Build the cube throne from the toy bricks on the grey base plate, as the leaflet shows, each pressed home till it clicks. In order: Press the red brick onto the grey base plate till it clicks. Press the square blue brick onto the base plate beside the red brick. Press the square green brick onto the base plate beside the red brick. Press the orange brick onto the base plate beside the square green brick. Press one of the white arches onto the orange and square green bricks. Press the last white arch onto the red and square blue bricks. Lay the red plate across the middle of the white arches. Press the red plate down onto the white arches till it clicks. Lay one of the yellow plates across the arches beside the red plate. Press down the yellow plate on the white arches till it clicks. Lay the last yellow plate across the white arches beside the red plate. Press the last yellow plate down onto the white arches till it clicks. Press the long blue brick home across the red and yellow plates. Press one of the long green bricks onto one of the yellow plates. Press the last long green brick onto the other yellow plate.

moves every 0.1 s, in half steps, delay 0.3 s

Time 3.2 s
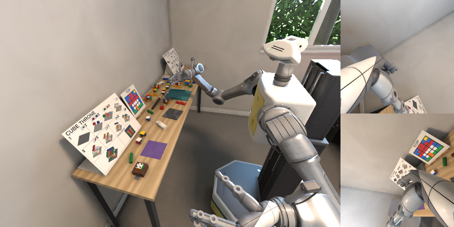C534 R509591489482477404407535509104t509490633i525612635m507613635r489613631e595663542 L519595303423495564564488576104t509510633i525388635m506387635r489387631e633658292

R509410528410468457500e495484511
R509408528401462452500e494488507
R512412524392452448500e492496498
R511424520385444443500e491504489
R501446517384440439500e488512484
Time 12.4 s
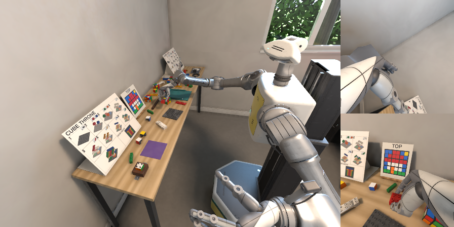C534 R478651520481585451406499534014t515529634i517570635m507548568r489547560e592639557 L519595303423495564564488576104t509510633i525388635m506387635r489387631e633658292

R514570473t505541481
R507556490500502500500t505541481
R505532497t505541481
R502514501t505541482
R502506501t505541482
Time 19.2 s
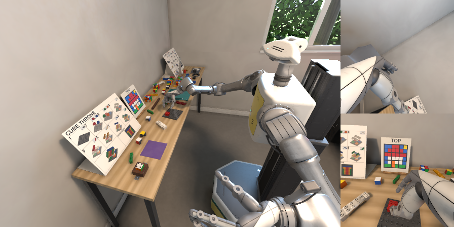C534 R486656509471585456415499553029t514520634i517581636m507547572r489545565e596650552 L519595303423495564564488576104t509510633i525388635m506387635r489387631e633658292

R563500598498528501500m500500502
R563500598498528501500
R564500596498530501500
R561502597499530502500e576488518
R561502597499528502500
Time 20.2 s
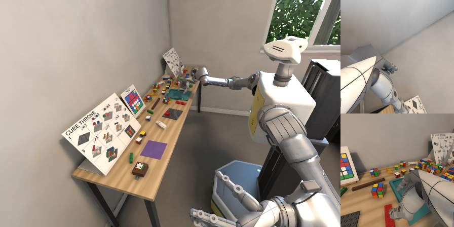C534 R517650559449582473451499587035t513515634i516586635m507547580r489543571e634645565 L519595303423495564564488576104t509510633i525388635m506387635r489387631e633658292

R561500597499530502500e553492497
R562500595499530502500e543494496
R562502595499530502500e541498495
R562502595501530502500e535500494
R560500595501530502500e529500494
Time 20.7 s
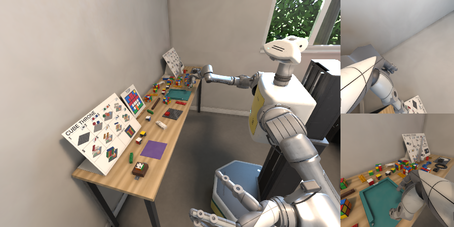C534 R533650585442580486477500597035t513515634i516586635m507547580r489543571e650643565 L519595303423495564564488576104t509510633i525388635m506387635r489387631e633658292

R560500595501532502500e523500494
R560500595501532502500e518500495
R562502595501530502500e514500496
R560502595501530502500e509500498
R560502595501530502500e504500499
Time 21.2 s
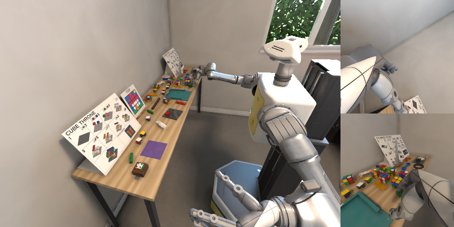C534 R548650611439579502504500600035t513515634i516586635m507547580r489543571e659642564 L519595303423495564564488576104t509510633i525388635m506387635r489387631e633658292

R558502594501530502500e498500501
R556506594501530502500e489500503
R537526586502526501500e477508501
R515544571502520501500e466516501
R497548545502512501500
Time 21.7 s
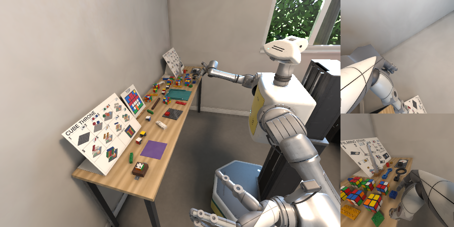C534 R564651637439577519530501595035t513515634i516586635m507547580r489543571e661642563 L519595303423495564564488576104t509510633i525388635m506387635r489387631e633658292

R489536518502506501500
R491518504
hold
hold
hold
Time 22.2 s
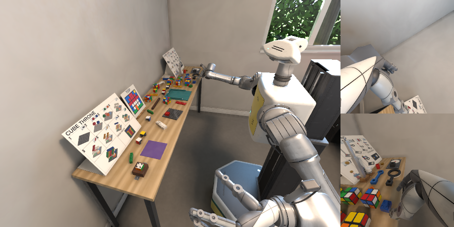C534 R566660651442577526541500591035t513515634i516586635m507547580r489543571e655645563 L519595303423495564564488576104t509510633i525388635m506387635r489387631e633658292

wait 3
R501498498
hold
hold
R489504501t500502500i500496500
R476512505t501504500i500495500
R462530510500502500500i500495500
R457542512i500495500
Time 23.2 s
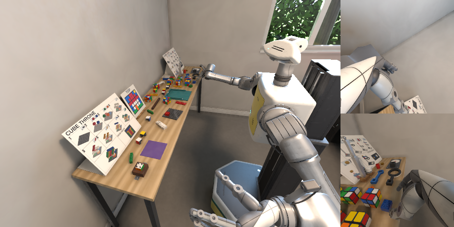C534 R566661651442577527542500591035t513515634i516586635m507547580r489543571e654646563 L519595303423495564564488576104t509510633i525388635m506387635r489387631e633658292

R469542507500502500500t500502500i500495500
R485532502t500503501i500495500e483510495
R496516499i500495500
Rt501504500i500495500
Rt501506500i500494500
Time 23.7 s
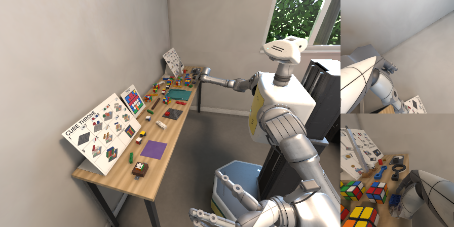C534 R557670653442577527543500590027t514520634i516578636m507547580r489543571e644649563 L518595303423495564564488576104t509510633i525388635m506387635r489387631e633658292

Rt501506500i500494500
Rt501505500i500494500
Rt501508498i501492498
Rt502524493i504476491m500500498r500500498
Rt504539484i507463481m500500496r500500497
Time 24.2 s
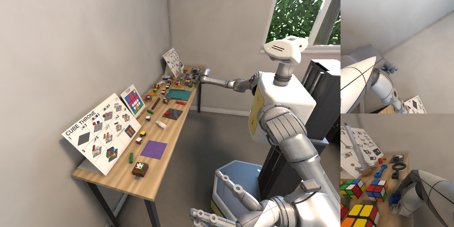C534 R556672653442577527543500590017t514526635i516571636m507547580r489543571e643650562 L519595303423495564564488576104t509510633i525388635m506387635r489387631e633658292

Rt505543481i508459478r500500497
Rt505544480i508459478m500500497r500500497
Rt505544481m500500497r500500497
Rt505543481m500500497r500500497
Rt505542481m500500497r500501497
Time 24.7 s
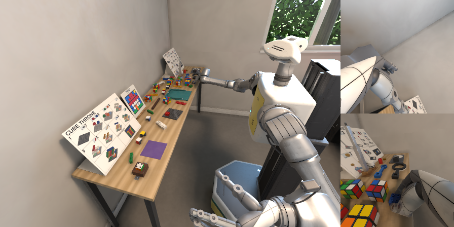C534 R556672653442577527543500590014t515528634i517569635m507548576r489544568e643650562 L519595303423495564564488576104t509510633i525388635m506387635r489387631e633658292

R502496501t505542481m500500497r500501497
Rt505542481m500500497r500501497
Rt505542481m500500497
Rt505542481m500501497r500501498
Rt505542481
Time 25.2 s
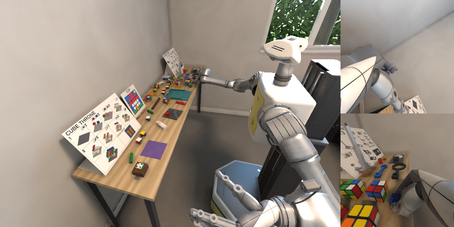C534 R556672654442577527543500590014t515529634i516569635m507548571r489545563e643650562 L519595303423495564564488576104t509510633i525388635m506387635r489387631e633658292

R502490499t505542481r500502499
R502476499t505542481i509457477
R501452496t505542481
R498424491500498500500t505542481
R489412474500492500500t505542481e511462518
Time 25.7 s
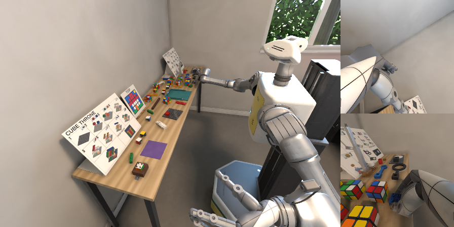C534 R556670654442577527543500590014t515529634i516569635m507549568r489547560e643649562 L519595303423495564564488576104t509510633i525388635m506387635r489387631e633658292

R476420447500482500500t505542481
R464446423500474500500t505542481
R457472406500468500500t504542481
R454490401500466500500t504542481e520506495
R453500399498466501500t504542481e516504496
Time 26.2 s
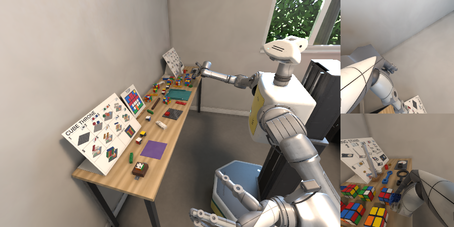C534 R553652646440577523535500594014t515529634i516569635m507549568r489547560e646643566 L519595303423495564564488576104t509510633i525388635m506387635r489387631e633658292

R451500398498466501500t504542481
R451498398498464499500t504542481
R453500399500464500500t504542481
R453500399499466502500t504542481e496504499
R451500398498466501500t504542481
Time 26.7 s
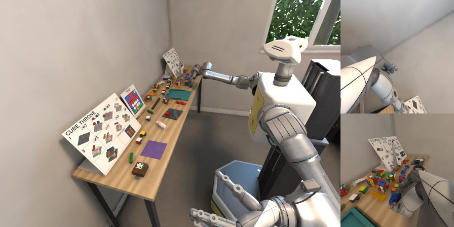C534 R540650619436577504506500600014t515529634i516569635m507549568r489547560e649644565 L519595303423495564564488576104t509510633i525388635m506387635r489387631e633658292

R449498397498464499500t504542481
R449498397498464499500t504542481
R451500398498464501500t504542481
R450500400499464502500t504542481e470500502
R450498400500466500500t504542481
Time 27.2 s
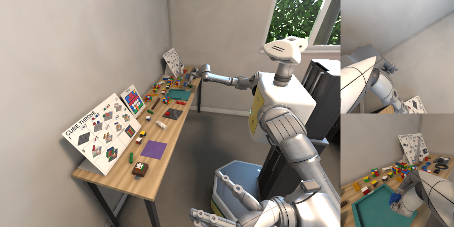C534 R526650591438577484475500597014t515529634i516569635m507549568r489547560e647645564 L519595303423495564564488576104t509510633i525388635m506387635r489387631e633658292

R448496399498466499500t504542481
R449498397498466501500t504542481
R449498397499466502500t504542481
R449498397499464502500t504542481
R449498397498464501500t504542481
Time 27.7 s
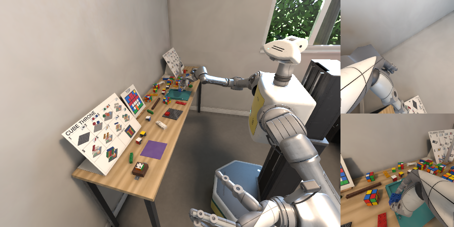C534 R513650564446577466446500584014t515529634i516569635m507549568r489547560e637646565 L519595303423495564564488576104t509510633i525388635m506387635r489387631e633658292

R448498399498466499500t504542481
R448504399500466500500t503542481
R450516402500468500500t503542481e436506483
R458540417498472501500t503542481
R472566446498482501500t503542481
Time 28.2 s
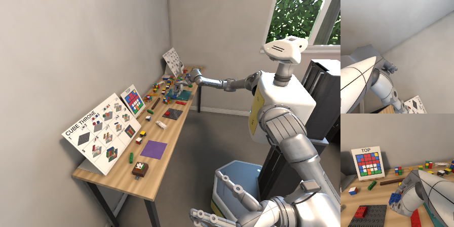C534 R499650536460577451423500564014t515529634i516569635m507549568r489547560e622648562 L519595303423495564564488576104t509510633i525388635m506387635r489387631e633658292

R488572471499490502500t503542481
R496552491t503542481
R501530498t503542481
R502514501t503542481
R500506500t503542481
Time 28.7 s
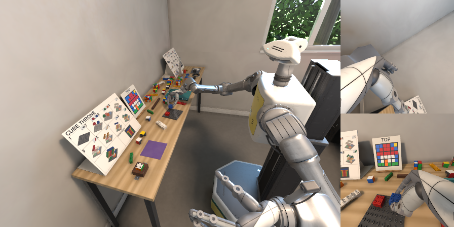C534 R492664520469577444413500549014t515529634i516569635m507549568r489547560e612653557 L519595303423495564564488576104t509510633i525388635m506387635r489387631e633658292

Rt503542481
Rt503542481
Rt503542481
Rt503542481
Rt503542481
Rt503542481
Rt503542481
Rt503542481
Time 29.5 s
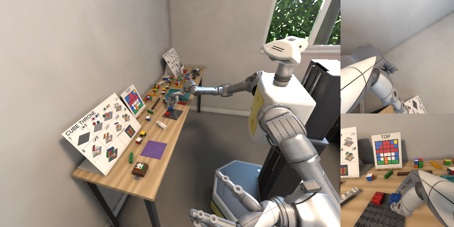C534 R491667520469577444413500549014t515529634i516569635m507549568r489547560e613656555 L519595303423495564564488576104t509510633i525388635m506387635r489387631e633658292

Rt503542481
Rt502542481
R504500501t502542481
Rt502542481
Rt502542481
Rt502542481
Rt502542481
Rt502542481
R500502500500498500500t502542481
R500504500499496498500t502542481
R500504500t502542481
R502504501500498500500t502542481
R500504500t502542481
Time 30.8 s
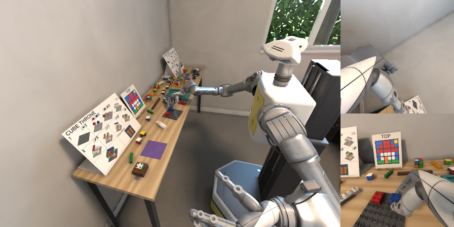C534 R491668520470577444412500548014t515529634i516569635m507549568r489547560e613656556 L519595303423495564564488576104t509510633i525388635m506387635r489387631e633658292

R499506502t502542481
R499510502t502542481
R502512501t502542481
R504514501t502542481
R502518501t502541481
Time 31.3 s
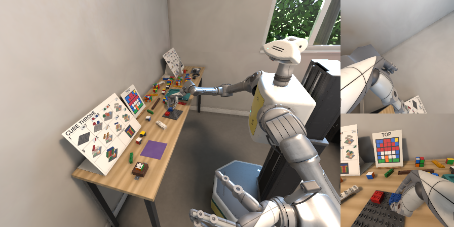C534 R491669520471577443412501547014t515529634i516569635m507549568r489547560e612656556 L519595303423495564564488576104t509510633i525388635m506387635r489387631e633658292

Rt501541481
Rt501542482
R502506501t501541482
R502500501t501541482
Rt501541482
Rt501542482
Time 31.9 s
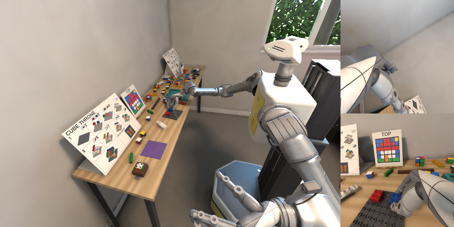C534 R491670520470577443412500547014t515529634i516569635m507549568r489547560e613657555 L519595303423495564564488576104t509510633i525388635m506387635r489387631e633658292

Rt501542482
Rt501541482
Rt500532488i506466485
R502500501t500511497i502488496
R502498499t500499500i500501500
hold
R502494501i500501500
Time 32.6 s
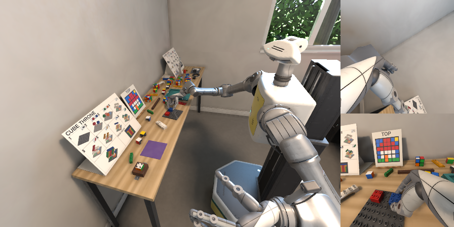C534 R491670521470577443412501547015t515528634i517569635m507549568r489547560e613656555 L519595303423495564564488576104t509510633i525388635m506387635r489387631e633658292

R502482501t500500499
R502466501t500498500i500502500
R505440506500504500500t499495500i500506500m500499504r500499503
R511420514500508500500t499493500i500510500m500499506r500497506
R528422533500518500500t499492500i500511500m500500506r500497507
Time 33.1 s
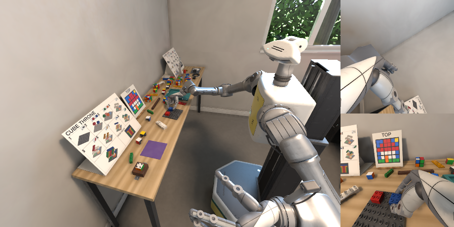C534 R491668520471577443412501547018t515526634i517572635m507549568r489547560e612656555 L519595303423495564564488576104t509510633i525388635m506387635r489387631e633658292

R542438554500528500500t499493500i500508500m499500507r500498507
R549464567500534500500m499499506
R551486569500538500500r500500503
R550498571500538500500m500500502e554504508
R551500569500538500500e551504504
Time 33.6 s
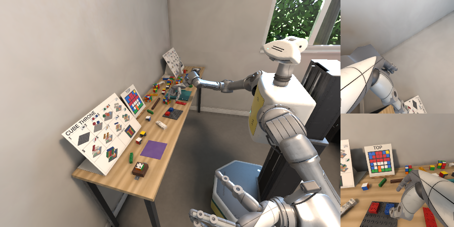C534 R497651529462577449421501561034t513516634i517585635m507548577r489543569e615649560 L519595303423495564564488576104t509510633i525388635m506387635r489387631e633658292

R551502569500538500500e548506501
R551502569500540500500
R551502569502540501500
R551502569502538499500
R551502569501538498500
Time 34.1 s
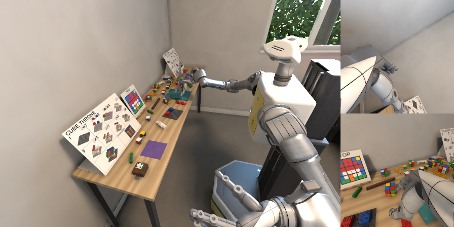C534 R510650548446577465447501585036t513515634i517586635m506547580r489544571e628650562 L519595303423495564564488576104t509510633i525388635m506387635r489387631e633658292

R548500570500540500500e525502499
R548500570500540500500e523500500
R549500568502538499500e519502499
R549502568502540499500e515502498
R549502568501540498500
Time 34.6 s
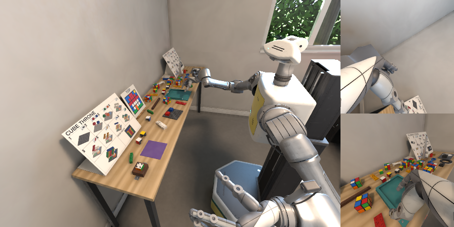C534 R522650568437576486480501598036t513515634i517586635m506547580r489544571e637652561 L519595303423495564564488576104t509510633i525388635m506387635r489387631e633658292

R549502568500540500500
R547502568500540500500
R547500568501540498500e501498502
R548500570502540499500e501494504
R548500570502540499500e499496504
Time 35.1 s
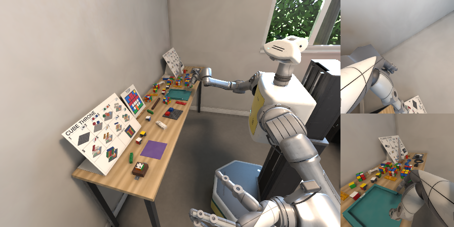C534 R535650587436576509515501599036t513515634i517586635m506547580r489544571e642652561 L519595303423495564564488576104t509510633i525388635m506387635r489387631e633658292

R546502570500538500500e493498502
R544504569500538500500e491496502
R542510571501538498500e487496502
R528526569502534499500e482502499
R512542564502528499500e478508496
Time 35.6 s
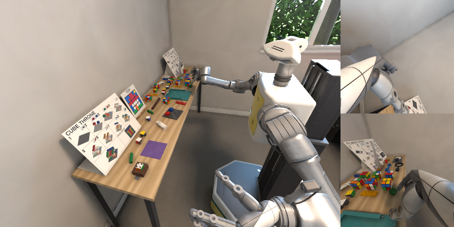C534 R547650606443577530548501588036t513515634i517586635m506547580r489544571e642652561 L519595303423495564564488576104t509510633i525388635m506387635r489387631e633658292

R500544544500516500500e481510494
R494534521500506500500e487510494
R496518507e495506496
hold
hold
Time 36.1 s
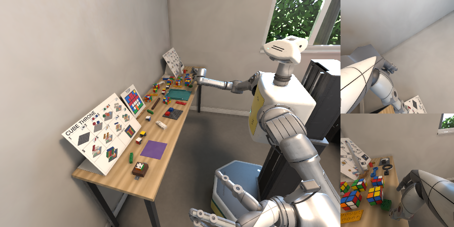C534 R552659622453577543567500574036t513515634i517586635m506547580r489544571e638652561 L519595303423495564564488576104t509510633i525388635m506387635r489387631e633658292

hold
R494502505t501503500i500497500
R488508511t501504500i500495500
R478518519
R472526525t501503500i500495500
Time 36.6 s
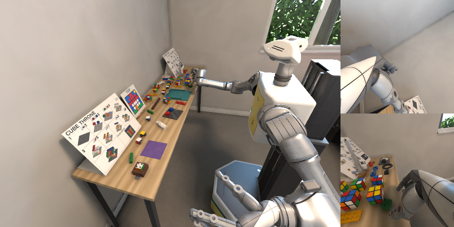C534 R551660623453577543567500574036t513515634i517586635m506547580r489544571e637653561 L519595303423495564564488576104t509510633i525388635m506387635r489387631e633658292

R474534524i499495500
R482540520t500502501i499495500
R488534511t501503501i500495500e493506496
R495524503t500504500i500494500
R500510500t501505500i500494500
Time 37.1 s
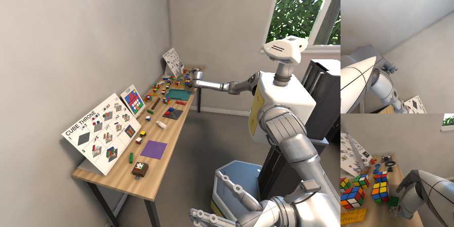C534 R545667628453577543567500574027t514520634i516579636m506547580r489544571e631654560 L519595303423495564564488576104t509510633i525388635m506387635r489387631e633658292

Rt501505500i500494500
Rt501505500i500494500
Rt500502500i500496500
R502498501t501516496i502483495m500500499r500500499
Rt503532489i505469486m500500496r500500497
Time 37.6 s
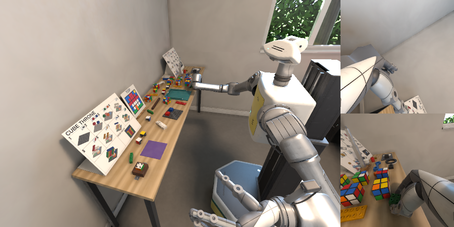C534 R544672629453577543567500574018t514525634i516571636m507547580r489544571e630655559 L519595303423495564564488576104t509510633i525388635m506387635r489387631e633658292

Rt505544480i508459477
Rt505543481m500500497r500500497
Rt506544480i504459477m500500497r500500497
Rt505543481m500500497r500500497
R502496499t505542481m500500497r500500497
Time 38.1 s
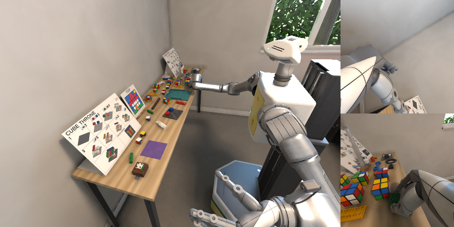C534 R544672629453577543567500574014t515528634i520568636m507547576r489544568e630655559 L519595303423495564564488576104t509510633i525388635m506387635r489387631e633658292

R502484499t505542481m500500497r500501497
R502468499t505542481m500500497r500501497
R499440496502498501500t505542481m500500497
R497418489500496500500t505542481m500501497r500501498e495470517
R489414466500486500500t505542481e501470517
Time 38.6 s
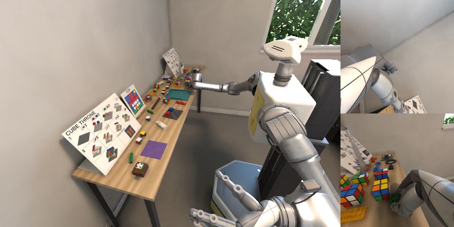C534 R544670629453577543567500574013t515529634i517569635m507547571r489544563e630655559 L519595303423495564564488576104t509510633i525388635m506387635r489387631e633658292

R482428441500476500500t505542481r500501499e509480511
R476456418500470500500t505542481r500501499e516498503
R471482406500464500500t505542481e518508497
R469498401498462499500t505542481e519514493
R469500401498462499500t505542481e514514494
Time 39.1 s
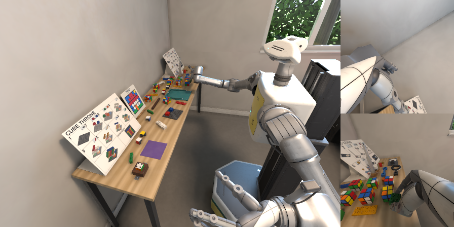C534 R541651620448576538558499582014t515529634i517569635m507548568r489546561e630649563 L519595303423495564564488576104t509510633i525388635m506387635r489387631e633658292

R467500401498460501500t505542481e510512493
R467500401498460501500t505542481e506512493
R469500401498460499500t505542481e502510494
R467502401498460499500t505542481e497508495
R467500401498460501500t505542481e493506494
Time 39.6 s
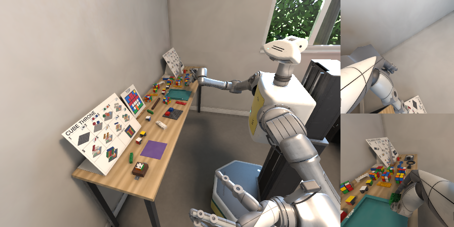C534 R531650593438577517527500596014t515529634i517569635m507548568r489546560e634652561 L519595303423495564564488576104t509510633i525388635m506387635r489387631e633658292

R465502398498460501500t505542481e489508495
R467500401498462499500t505542481e483508495
R465500400498460499500t505542481e478506496
R465500400498460499500t505542481e476504495
R467500401498460501500t505542481e473504494
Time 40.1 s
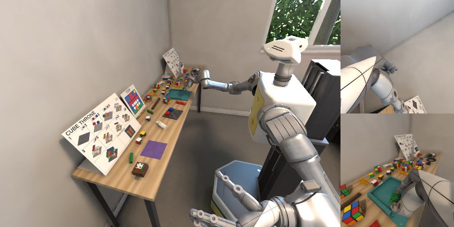C534 R522651566436577495492500600014t515529634i517569635m507548568r489546560e633654560 L519595303423495564564488576104t509510633i525388635m506387635r489387631e633658292

R465498400498460501500t505542481e467504492
R464502402498460499500t505542481e463504491
R462500401498460499500t505542481e457502491
R465500400498462501500t505542481e453502488
R465498398498462501500t505542481
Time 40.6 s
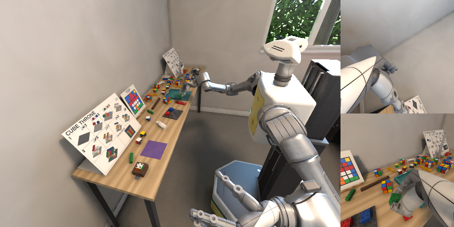C534 R513651539443577473458501591014t515529634i517569635m507548568r489546560e625655559 L519595303423495564564488576104t509510633i525388635m506387635r489387631e633658292

R465500400498460499500t505542481
R464516404498462499500t505542481
R466534411498466499500t505542481
R477558435498474501500t505542481
R488572463498484501500t505542481
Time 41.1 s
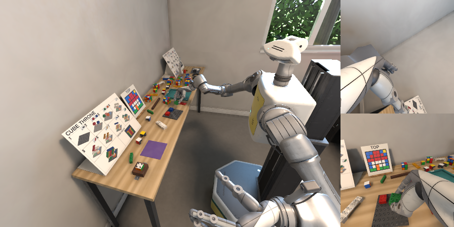C534 R503651512456578454429502571014t515529634i517569635m507548568r489546560e613656556 L519595303423495564564488576104t509510633i525388635m506387635r489387631e633658292

R496562486t505542481e517528484
R501540498t505542481
R502520501t505542481
R502508501t505542481
R502502501t505542481
